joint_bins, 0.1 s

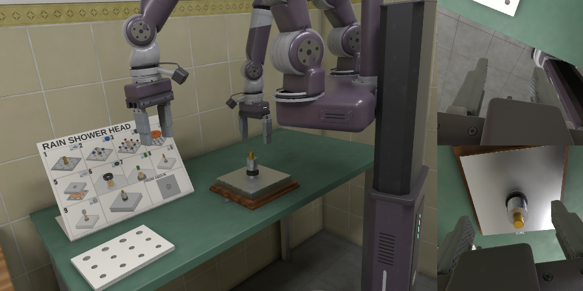R joints -47 23 38 103 2 15 146, 283 54 174, 1 1 -100, -98 18 0, 94. L joints 57 11 27 100 1 42 -58, 261 492 311, 0 -1 -100, -1 -100 1, 52. Torso joints 853. Base. Camera -315 974 510, 61 -73 -31, -79 -61 -10

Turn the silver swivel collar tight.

136 117 129 139 125 128 101 254 128 128 128 128 128 128 128 142 128 128 128 128
